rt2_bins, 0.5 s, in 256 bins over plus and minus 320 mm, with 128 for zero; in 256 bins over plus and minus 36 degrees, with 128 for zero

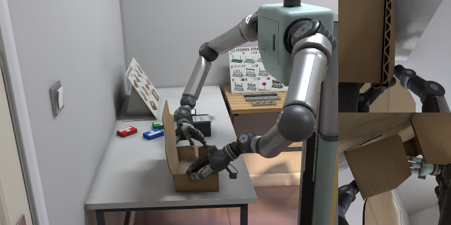R 453 -58 874, 4 97 -23, -94 12 33, 116, tips 0 -61 143, 23 74 147, 0 73 147, -23 74 146. L 467 181 871, 80 -17 -57, 23 97 4, 15, tips 0 7 143, 23 -17 148, 0 -27 147, -23 -3 144. Base. Camera 656 1471 1598, -8 -94 -34, -99 11 -6

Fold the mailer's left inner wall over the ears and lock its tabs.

0 128 128 128 129 130 128 17 128 128 128 128 128 128 128 128 128 128 128 128 128 128 130 128 117 128 254 128 128 128 128 128 128 128 128 128 128 127 128 128 128 128
